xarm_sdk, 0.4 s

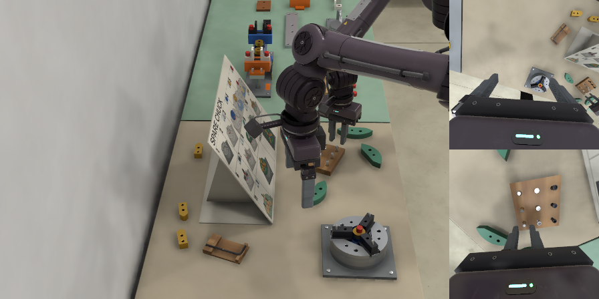R 256 -419 65, 0 0 -100, 75 -67 0, 23. L 506 80 367, 0 0 -100, 0 -100 0, 110. Base. Camera 757 979 1161, -10 -79 -61, -98 16 -5
right.set_servo_cartesian([255.7, -419.2, 64.7, -179.9, -0.2, 48.2])
right.set_gripper_position(176)
left.set_servo_cartesian([506.3, 80.2, 366.9, -179.9, 0.2, 0.0])
left.set_gripper_position(850)
base.move(0.0, 0.0, 0.0)

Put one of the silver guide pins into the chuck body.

right.set_servo_cartesian([256.5, -417.8, 65.1, -180.0, -0.3, 48.2])
left.set_servo_cartesian([506.1, 80.0, 367.2, -179.9, 0.1, 0.0])
base.move(-0.1, 0.0, 0.0)
